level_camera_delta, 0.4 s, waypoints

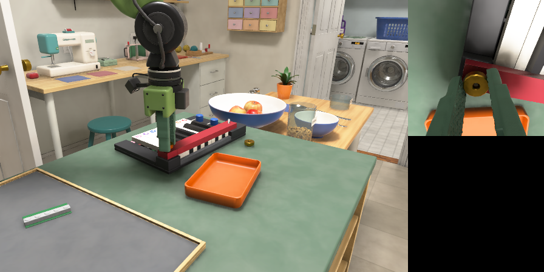R -74 269 597, 0 100 0, 21 0 98, 25. Camera 1158, 0 37 93, 100 -1 0

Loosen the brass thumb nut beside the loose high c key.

R500500500500500500515
